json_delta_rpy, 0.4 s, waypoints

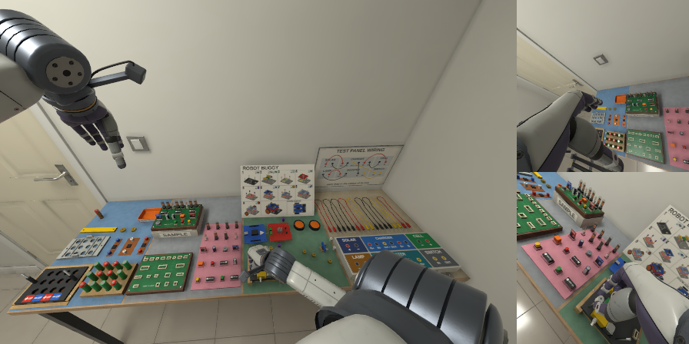R 397 -238 103, 5 13 -99, 97 -23 2, 1, tips 15 35 125, 16 58 126, 6 44 68, -10 41 60, -21 40 54. L 613 -7 589, 0 0 -100, -100 0 0, 96, tips 15 12 123, 21 -106 124, 4 -106 125, -13 -107 122, -28 -104 102. Base. Camera 120 -53 788, 65 -50 -57, -61 -80 0

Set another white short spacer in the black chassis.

{"right": {"position": {"x": 0.9, "y": -0.1, "z": -6.7}, "rotation": {"roll": 0.1, "pitch": 0.0, "yaw": 0.0}, "thumb": {"thumb_x": 0.8, "thumb_y": 7.1, "thumb_z": -1.9}, "index": {"index_x": 1.0, "index_y": -6.8, "index_z": -2.0}, "middle": {"middle_x": -0.1, "middle_y": -0.3, "middle_z": 0.1}, "ring": {"ring_x": -0.2, "ring_y": 0.3, "ring_z": -0.2}, "little": {"little_x": 0.4, "little_y": 0.0, "little_z": 0.1}}, "left": {"position": {"x": 0.2, "y": -0.1, "z": -0.1}}, "base": {"forward": 0.1, "left": 0.1, "turn_left": 0.0}}
